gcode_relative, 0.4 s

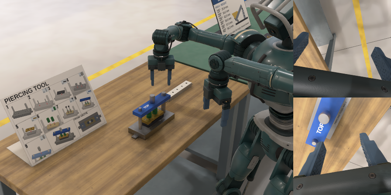R 442 -264 246, 0 2 -100, -94 33 1, 60. L 400 116 299, 0 0 -100, 0 100 0, 110. Base. Camera 1055 1103 1052, -32 -80 -51, -93 37 0

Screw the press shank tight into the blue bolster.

M2
